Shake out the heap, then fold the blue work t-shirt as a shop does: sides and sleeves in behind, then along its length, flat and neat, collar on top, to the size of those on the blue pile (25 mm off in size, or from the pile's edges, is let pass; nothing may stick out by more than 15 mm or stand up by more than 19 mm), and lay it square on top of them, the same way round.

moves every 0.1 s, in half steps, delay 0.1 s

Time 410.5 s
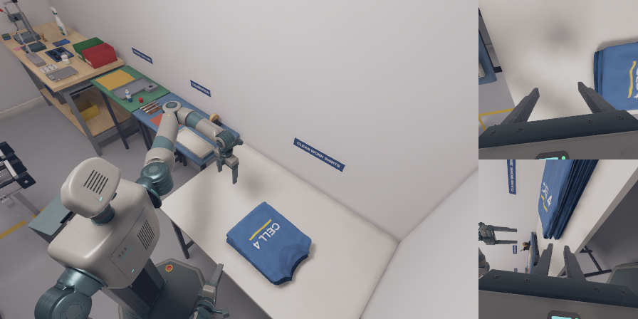C548 R479799356524539589490592462029e408784232 L485771463500600500571500429101e417705514

R486452485
R482446482500500500521
R481444480
R481442480500500500516
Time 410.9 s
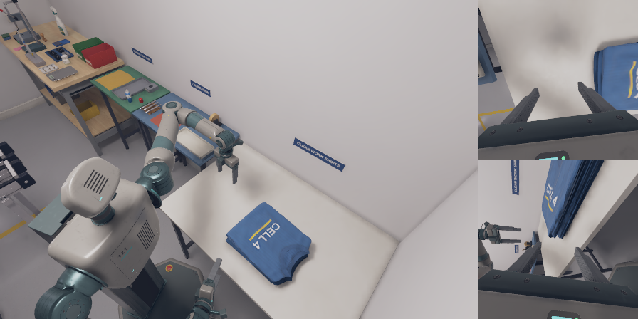C548 R477792353524540589490592462087e408783230 L485771463500600500571500429101e417705514

R483446484
R484452486
R488468490
hold
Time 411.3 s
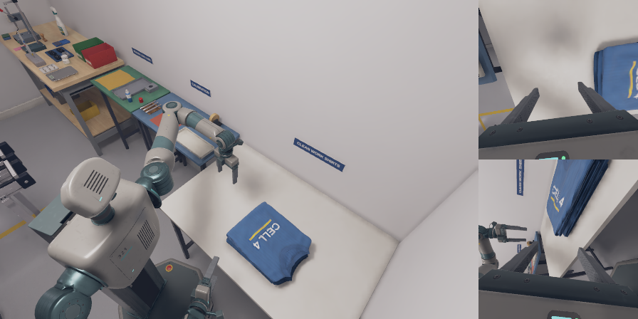C548 R475783351524540589490592462103e408780227 L485771463500600500571500429101e417705514

hold
R497496499
hold
hold
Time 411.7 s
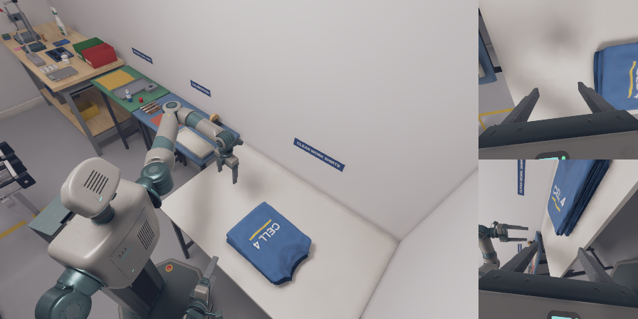C548 R474782350524540589490592462103e408779226 L485771463500600500571500429101e417705514

hold
hold
hold
hold
